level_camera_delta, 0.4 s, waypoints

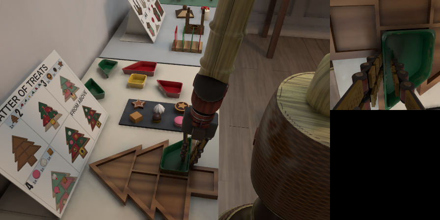R 82 661 552, -12 99 2, -98 -12 15, 19. Camera 1481, 1 65 76, 100 -1 0

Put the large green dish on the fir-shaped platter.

R495472506500499500500
